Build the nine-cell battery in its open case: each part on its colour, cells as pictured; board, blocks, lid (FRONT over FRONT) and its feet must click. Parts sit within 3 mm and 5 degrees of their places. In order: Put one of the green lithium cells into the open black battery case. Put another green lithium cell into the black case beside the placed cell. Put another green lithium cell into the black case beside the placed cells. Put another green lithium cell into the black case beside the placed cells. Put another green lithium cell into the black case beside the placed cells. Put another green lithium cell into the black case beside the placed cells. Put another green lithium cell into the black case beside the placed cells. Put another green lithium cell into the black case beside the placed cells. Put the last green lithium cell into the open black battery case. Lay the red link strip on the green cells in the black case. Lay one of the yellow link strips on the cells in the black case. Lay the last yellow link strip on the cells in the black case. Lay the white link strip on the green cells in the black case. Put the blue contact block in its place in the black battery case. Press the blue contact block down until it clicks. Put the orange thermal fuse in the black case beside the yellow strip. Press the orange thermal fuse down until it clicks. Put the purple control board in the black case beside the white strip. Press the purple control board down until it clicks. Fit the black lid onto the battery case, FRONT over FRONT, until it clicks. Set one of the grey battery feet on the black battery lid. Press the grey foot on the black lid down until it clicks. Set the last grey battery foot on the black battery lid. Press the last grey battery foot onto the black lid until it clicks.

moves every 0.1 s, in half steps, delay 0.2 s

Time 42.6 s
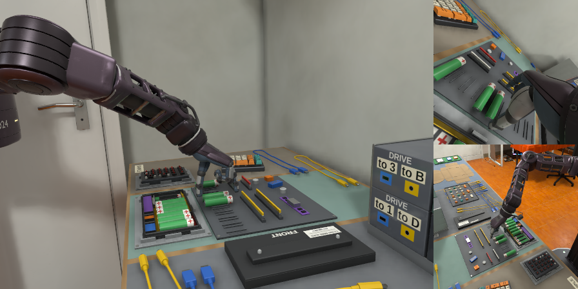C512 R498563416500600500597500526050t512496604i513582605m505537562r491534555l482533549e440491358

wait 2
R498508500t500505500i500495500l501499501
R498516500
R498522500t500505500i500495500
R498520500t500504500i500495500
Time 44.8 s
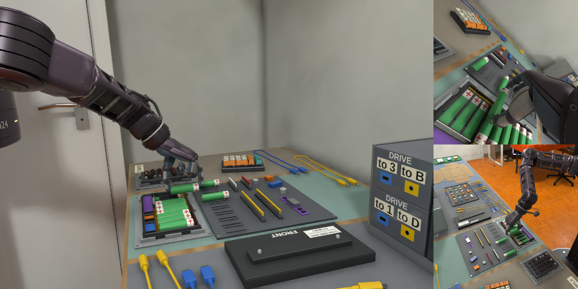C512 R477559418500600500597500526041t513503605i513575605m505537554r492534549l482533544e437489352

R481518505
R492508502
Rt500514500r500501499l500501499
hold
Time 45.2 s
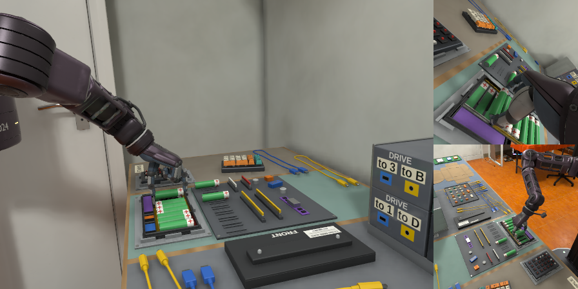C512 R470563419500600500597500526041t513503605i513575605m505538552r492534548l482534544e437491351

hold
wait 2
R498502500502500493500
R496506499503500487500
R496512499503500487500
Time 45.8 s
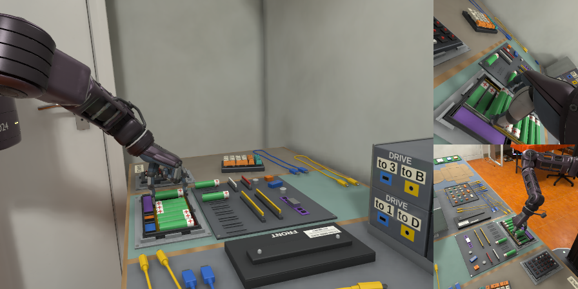C512 R470563419500600500597500526041t512503605i513575605m505538552r492535547l482535543e437491351

R496514501502500491500
R494512501501500496500
R494506500
R496504501498500507500
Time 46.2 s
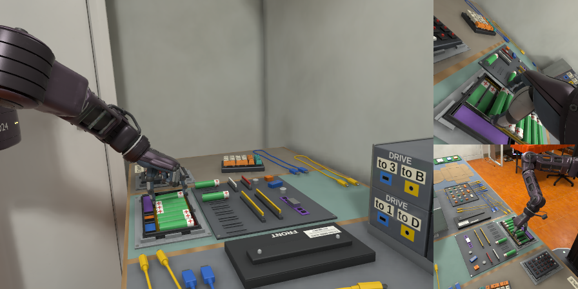C512 R469565419507600502596493526041t512503605i513575605m505538552r492535547l482535543e436495350

R500506502496500516500
hold
hold
R498502500500500502500
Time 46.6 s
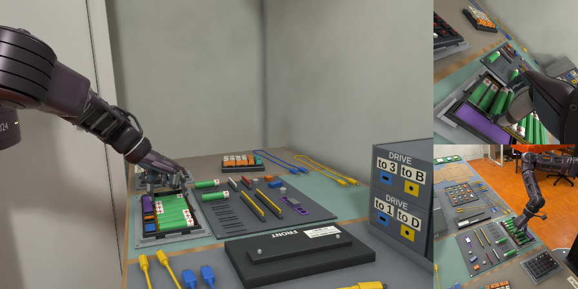C512 R469566419502600501597498526041t512503605i513576605m505538552r492535547l482535543e437495351

hold
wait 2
Rt500507500i500493500
R499500502t500501500i500500501
Rt500498500i500502500
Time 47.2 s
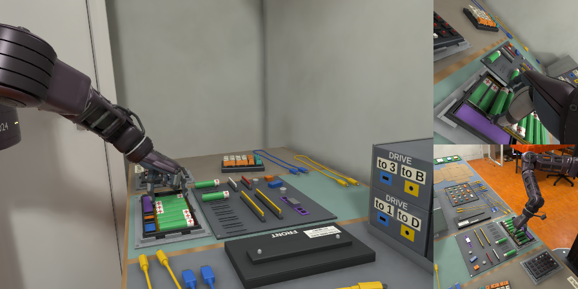C512 R469566419501600501597499526042t512503605i513577605m505538552r492535547l482535543e437494351

R500494502498500500500t500496500i500504500
R507478502t500495500i500504500
R520462505t500497500
R554464509t500498500m500499504r500500503l501498502e506470517
R586476515t501499500m500499505r500499503l500498505e514474532
R608490518m500500505r500499506l500499503
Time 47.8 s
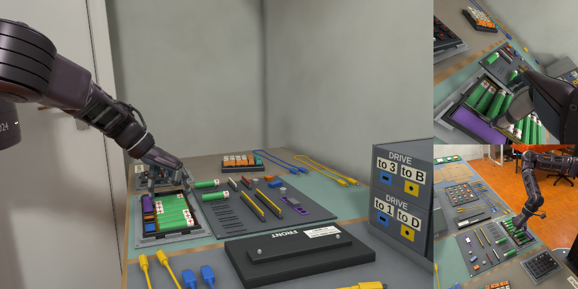C512 R471563419500600500597500526049t512498605i512582606m505538552r492535547l482535543e437492351

R608496518m500500505l500500502
R584508514m500500505r500500504l500500501
R556518511
R526516506l500500501
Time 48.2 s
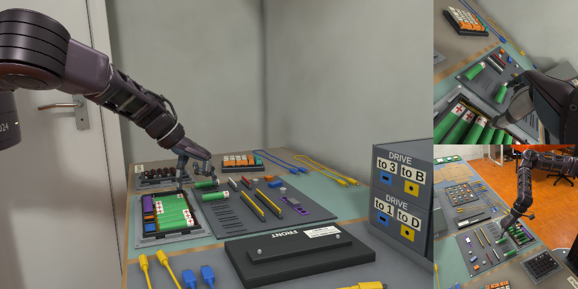C512 R489560422500600500597500526050t513497605i512582606m505537558r492534553l482533546e440489358

Rm500500501l501500501
Rl501500501
Rl500500501
R498500500l500500502
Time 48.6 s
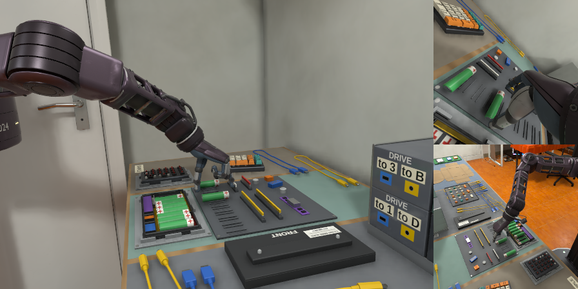C512 R496563423500600500597500526050t513497605i512582606m505537562r492534555l482533548e442492363

hold
hold
hold
R498508500t500505500i500496500
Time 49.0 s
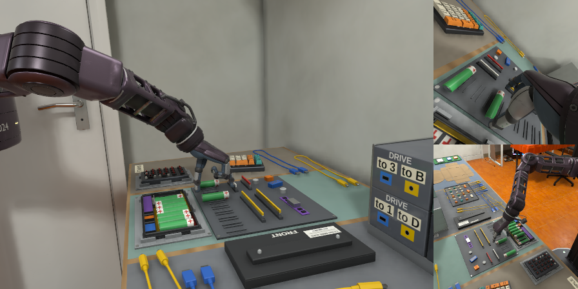C512 R496563423500600500597500526050t513497605i512582606m505537562r492534555l482533550e442492363

R498516500
R498522500499500502500e504506507
R498520500t500504500i500497500
R498512500t500504500
R496510501t500499500i500497500
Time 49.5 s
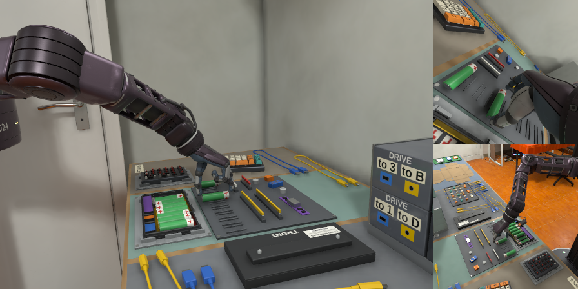C512 R496565423500600500597500526043t513502605i513578606m505537562r492534555l482533550e442493363

Rt500504500
Rt500510501i500492501m500500498r500500498l500500498
Rt501515500i501487500m500500497
R499496502r500500498l501500498
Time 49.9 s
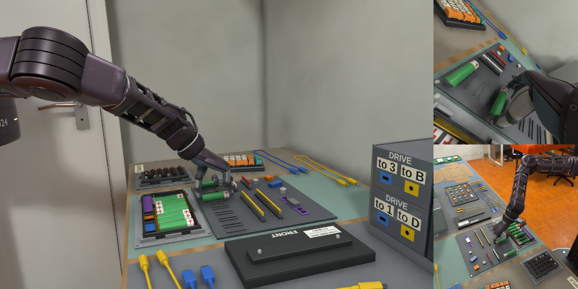C512 R496567422499600500597501526043t513502604i512577606m505537562r492534555l482533550e443494364

R497482503m500500497r500500498l501501498
R490466502t500513500r500500498
R466458504m500500497r500500498l500500498
R439462505r500500498l500500498
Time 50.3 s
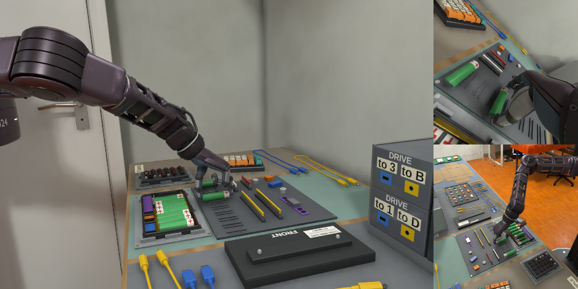C512 R496567423499600500597501526040t513504605i513576605m505537559r492534553l483533548e443493364

R413476507e486480470
R401488506m500500498r499500498l500500498e487488472
R401496506500500500500e490494478
R409500506t501513500m500500498r500501498l500501498e492502485
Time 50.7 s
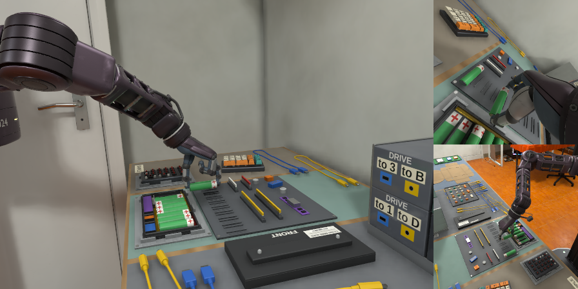C512 R487560423500600500597501526040t513504605i513576605m505537556r492534550l482533545e441489359

R434512506
R458524504500500500500
R482518502m500501499r500501499
hold
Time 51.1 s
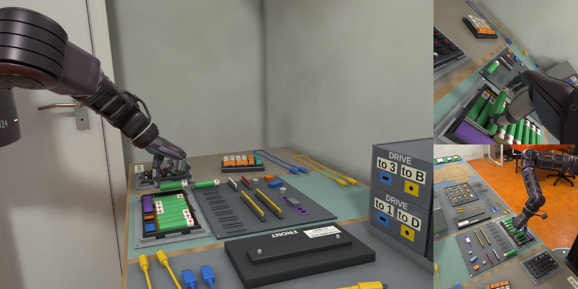C512 R470560424500600500597500526040t513504605i513576605m505537554r492535548l482534543e439489356

hold
hold
hold
hold
hold
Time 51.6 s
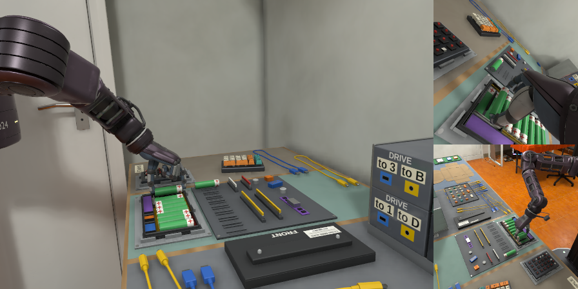C512 R468563424500600500597500526041t513504605i513576605m505538553r492536547l482534543e439491356

R496502499500500494500
R496506499503500487500
R494514500
R496516499502500493500
R494512500
R494508500500500500500
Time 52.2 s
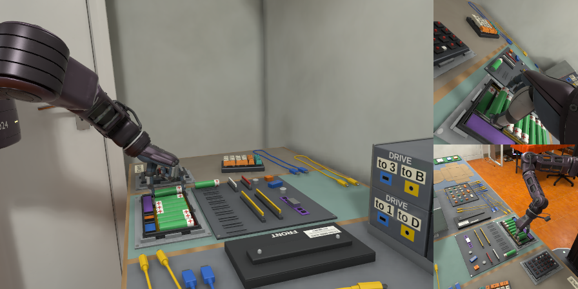C512 R468564424505600501596494526041t513504605i513576605m505538553r492536547l482534543e439494355

R496504501498500509500
R500506502496500516500
R501506504
hold
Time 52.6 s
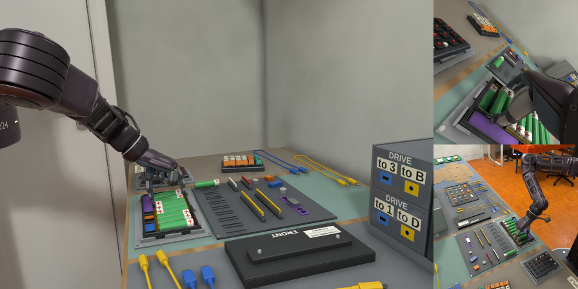C512 R467566424505600501596495526041t513504605i513577605m505538553r492536547l482534543e439495355

hold
hold
R498504500499500502500t500506500i500493501
R500502500t500501500i500501500
Rt500498500i500502500
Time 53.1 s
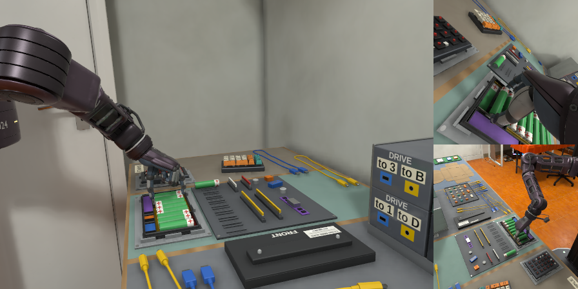C512 R468566424500600500597500526041t513504605i512577605m505538553r492536547l482534543e439494356

R500496502t500496500i500503500
R503482503t500496500i500504500e500482502
R509466510e501474506
R528464528t500498500m500499503r500499502l500499502e510470522
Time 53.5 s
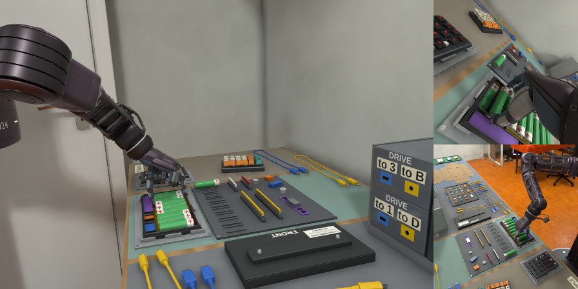C512 R468566424499600500597501526045t513501605i512580605m505538553r492536547l482534543e439493356

R547474548t500498500m500499506r500499503l500499504e517484545
R566486564t500498500m500498506e524494564
R574494572i501500500m500500505r500499505e523502575
R573496570501500498500t500499500m500500504l500500501e521504577
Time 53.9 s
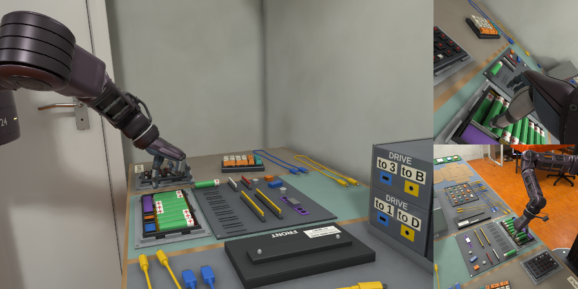C512 R474561430499600499597501526049t513498605i512582605m505537557r492535550l482533545e442489364

R566502564r500499504l500500501
R549506548l500500501
R528518530l500500501
R514516515l501499503
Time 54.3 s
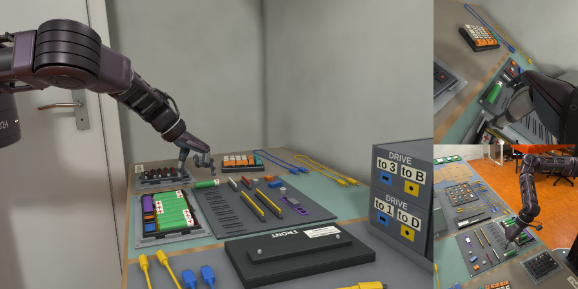C512 R487560442499600500597501526050t513497605i513582605m505537562r492534554l482533547e446491377

hold
Rl500500501
hold
hold
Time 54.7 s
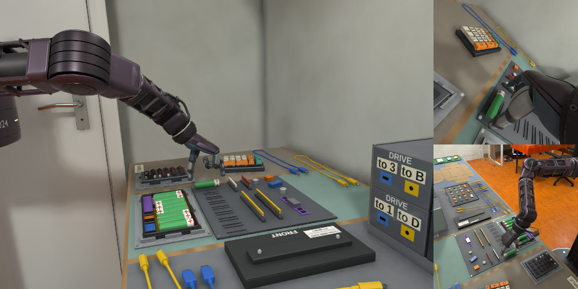C512 R490563445499600500597501526050t513497605i513582605m505537562r492533555l482533550e446493379

Rl500500501
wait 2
R498506500t500504500i500494500
R498516500
R498522499t500504500i500495500
R498520500t500503500i500495500
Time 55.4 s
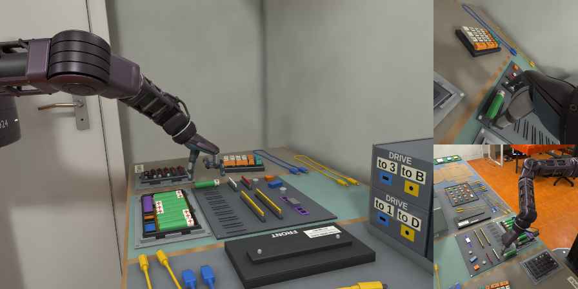C512 R490563445500600500597500526049t513497605i513581605m505537562r492533555l482533550e446493379

R498512500500500498500t500503500i500494500
Rt500501500i500497500
Rt500507501i500493501m500500499r500500499l500500499
Rt500513500i500488500m500500497r500500498l501500498
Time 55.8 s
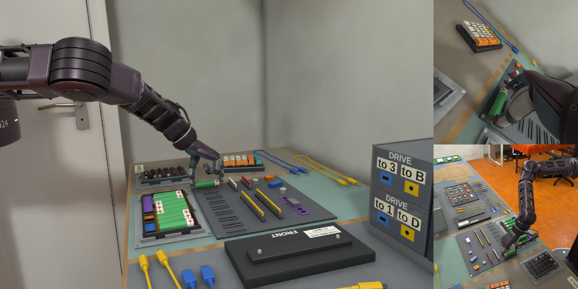C512 R490567444500600500597500526043t513501605i513575605m505537562r492533555l482533550e446496379

R498500500t501515500i501486500r500500497
R498498500i501486500m500500497l501500498
R496484501i501486500m500500497r500500498l501500498
R491468498t500513500r500500498
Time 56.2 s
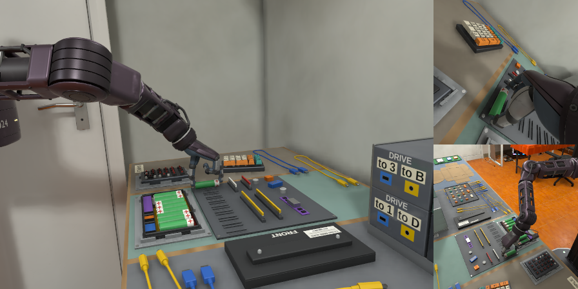C512 R490567444500600500597500526041t513502605i512575605m505537560r492533553l482533549e446496379

R471460484m500500497r500500498l500500498e496468474
R447464470e490466453
R427476456m500500498r500500498l500500498e486470444
R416488451t500514500m500500498
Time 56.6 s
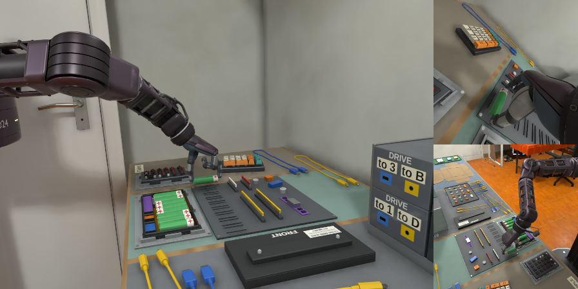C512 R487562443500600500597500526041t513502605i513575605m505537556r492533551l483533546e445491375

R416496451
R423500455m500501498r499501499l500501498
R445512468
R464522480
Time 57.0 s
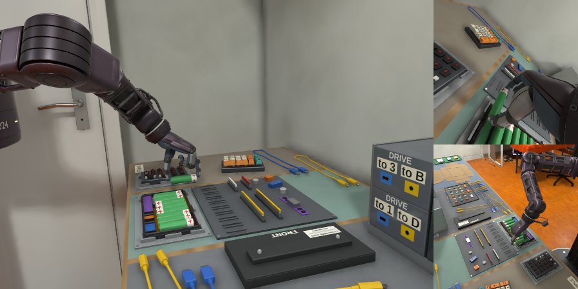C512 R475559434501600500597499526041t513502605i513574605m505537554r492533549l482533545e443489366

R484520492
Rr500501499l500501499
hold
R499498502
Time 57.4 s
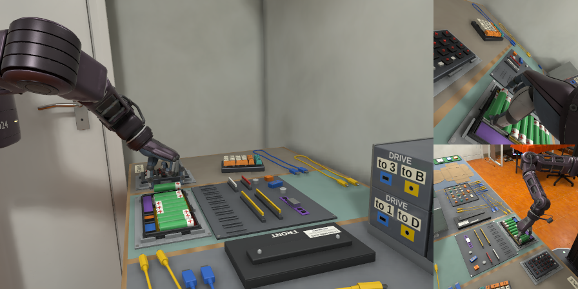C512 R467563430501600500597499526041t513502605i513575605m505538553r491534548l482534543e441491361

hold
hold
Rr500501499
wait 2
R498502500502500493500
R498506500503500487500
R496512501503500487500
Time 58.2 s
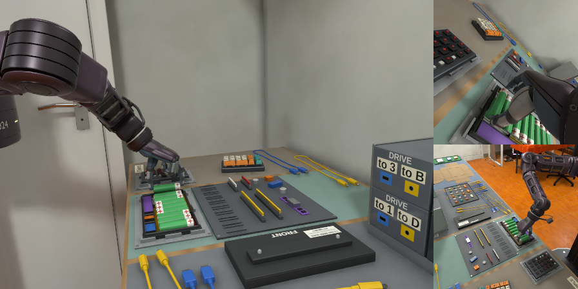C512 R467563430500600500597500526041t513502605i513575605m505538553r492536547l482535542e441491361

R496512501502500491500
R494512500
R494506500
R496506501498500507500
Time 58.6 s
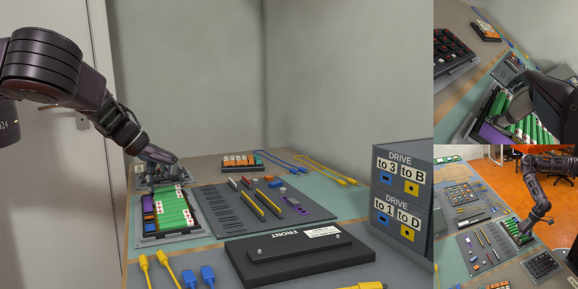C512 R467565430507600502596493526041t513502605i513575605m505538553r492536547l482535542e441495360

R500506502498500515500
R501506504497500513500e503486505
hold
hold
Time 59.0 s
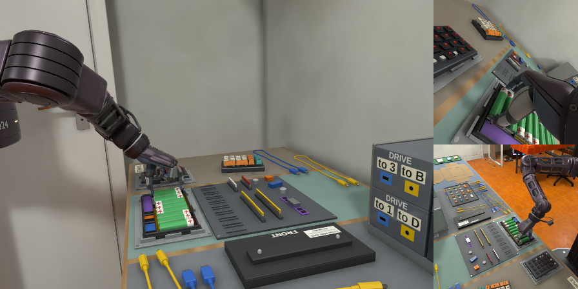C512 R467566429502600501597498526041t512502605i513575605m505538553r492536547l482535542e442494361

hold
hold
R498500500t501507500i501492500
Rt500501500i500500501
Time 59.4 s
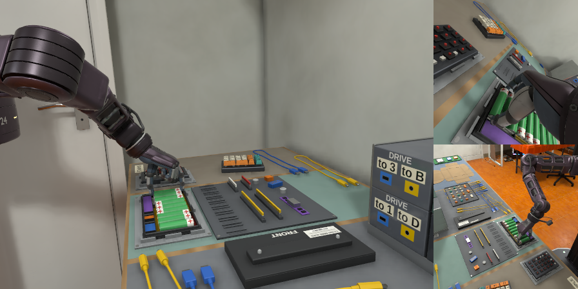C512 R467566430501600501597499526042t512502604i513576605m505538553r492536547l482535542e442494361

R498498500t500498500i500502500
R499494502t500496500i500504500
R500482502t500496500i500504500
R499472502
R497466503i500502500m500499504r500498502l500500502
R497468503t500499500m500498506r500498505l501498503
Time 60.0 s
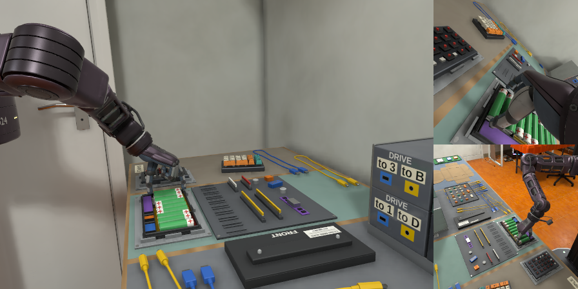C512 R467564430501600501597499526048t512498604i512580606m505538553r492536547l482535542e442493361

R497478503m500499506r500499504l500498505
Ri500501500m500500505r500500503l500499503
Rm500501504r500501504l500500502
Rl500500501
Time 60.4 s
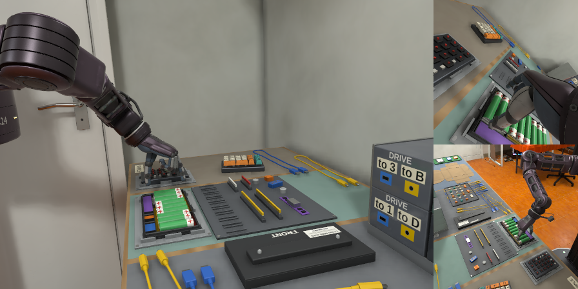C512 R466559430501600501597499526050t512497604i512582606m505536559r492534551l482533547e441490360

Rl500500501
Rr500500501l500500501
R502498501t500506500i500495500r500499501l501500502
R522498507t500512500i500489500r500499501
R545498514500502500500t500512500
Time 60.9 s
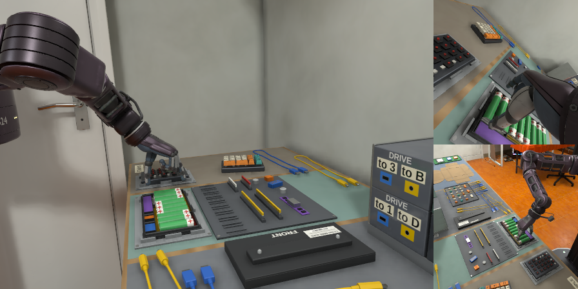C512 R466559430501600501597499526050t512497604i512582606m505537562r492535554l482533548e441490360

R573500521500504500500t500511500i500491500l500500501e510492532
R593500526500506500500t500511500i500490500
R608498529500506500500t500510500i500490500
R613496530500506500500t500509500i500488500
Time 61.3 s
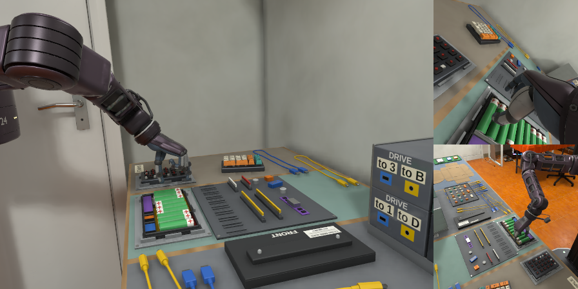C512 R473560432500600501597499525032t512509605i512571606m505537562r492534555l482533550e442489363

R614498529500506498500t500509500i500490500e517514566
R614498529500506498500t500508500e515516575
R610498528500506498500t500504500i500495500e512522581
R599502527500506500500t501500499i501496499e507532587
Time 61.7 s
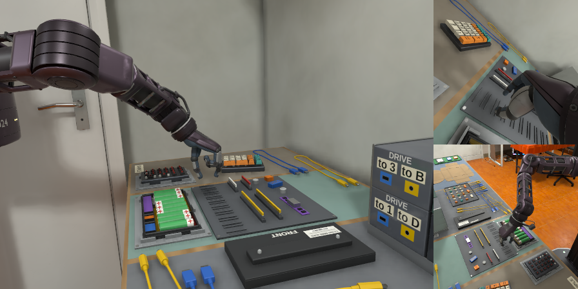C512 R494559437500600500598500521014t512520605i512558606m505537562r492534555l482533550e445490374

R575510520t501505499i501492498r500500499l500500499
R549520515500502498500t500502500i500499500r499500500l500499500
R522518507r500500501l500499500
Rr500500501l500500501
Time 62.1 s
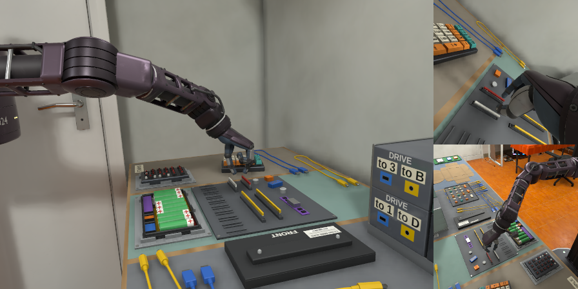C512 R515560442499600500598501518005t513526604i513550605m505537562r492534555l482533550e447497391

hold
hold
hold
hold
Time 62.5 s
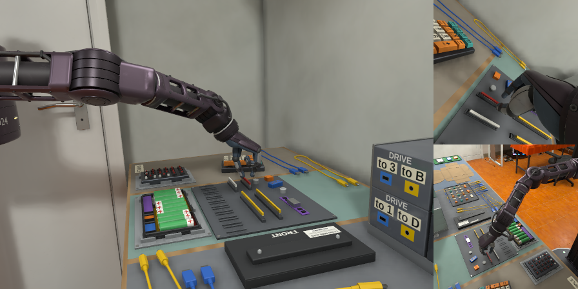C512 R517562442500600500598500518006t513526605i513552606m505537562r492534556l482533551e447498393

hold
R498508500t500506500i501494500
R498516500
R498522500i501493500
R498522500t500505500i501494499
Rt500505500
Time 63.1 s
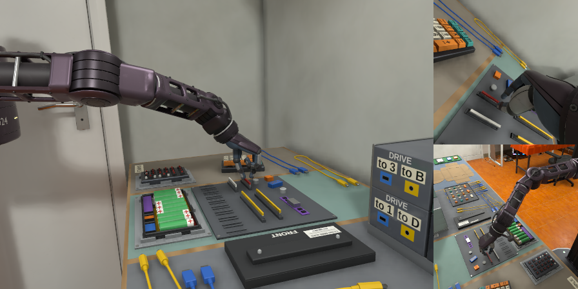C512 R517564442500600500598500518000t513531605i514547606m505537562r492534556l482533551e447500393

R498506500t500502499i500496499l500500499
Rt501507497i501493497m500500498r500500498l500500498
Rt501506497i501492497m500500497l501500498
Rt501508497i501492497r500500497l501500498
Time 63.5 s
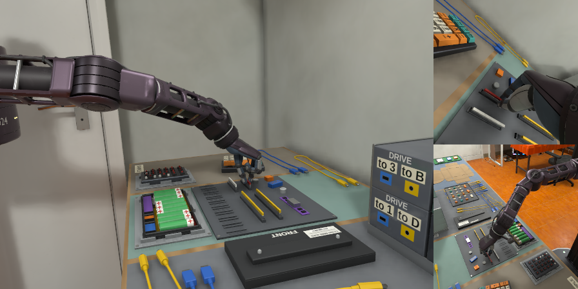C512 R517566442500600500598500518000t512532605i514545606m505537562r492534556l482533550e446501394

R498496500t501507498m500500497l501500498
R498478499
R494460491m500500497r500500498l500500498
R477454465
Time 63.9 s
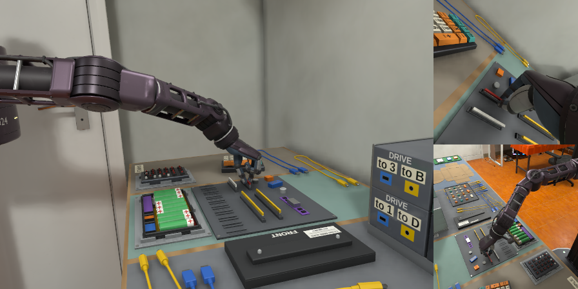C512 R517567442500600500598500518000t512532604i514544606m505537559r492534553l482533548e446501394

R457464435501500498500
R442478409501500496500i501493498r500501498l500501499e488454379
R436488401501500496500
R434494399501500496500
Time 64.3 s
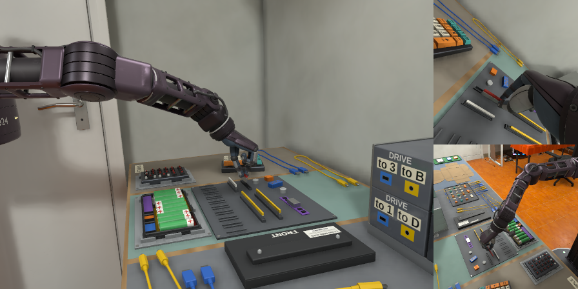C512 R513560436501600500598499518000t512532605i514544605m505537556r492533551l482533546e447495384

R433496397
R433496397501500496500
R435496397e444494392
R436496401499500496500e437496398
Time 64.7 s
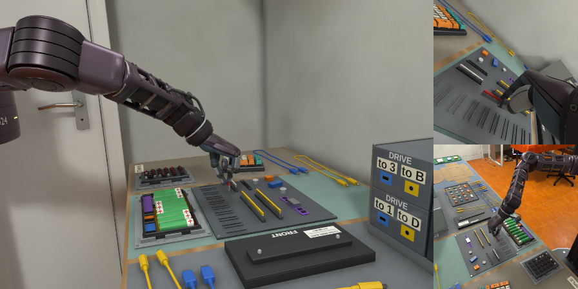C512 R502558417504600501598496518000t512532605i514544606m505537556r492534550l482534545e441490360

R440498410500500498500e436500411
R454506431500500498500e449504435
R467514452
R484512477
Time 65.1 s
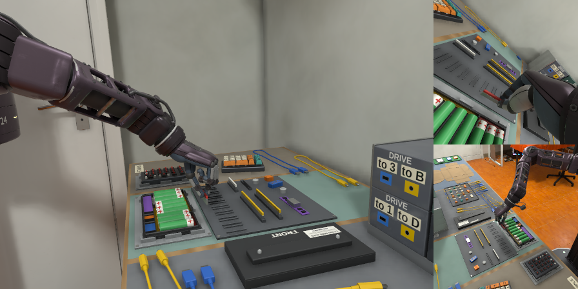C512 R490558398507600501598493517000t512532605i514544606m505537556r492534550l482534545e430490341

hold
R498500500
hold
hold
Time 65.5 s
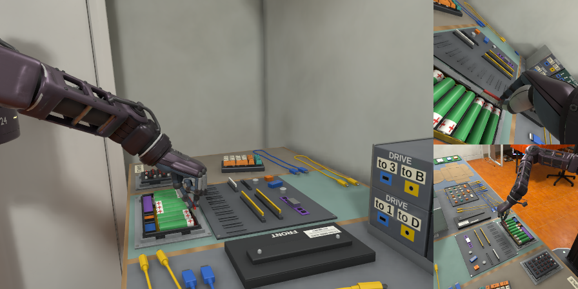C512 R486560392507600501598492517000t512532605i514544606m505537556r492534550l482534545e425491335

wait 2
R498500500503500495500
R498500499508502490500
R497502497509504487500
R498502499510504489500
R498500500506502492500
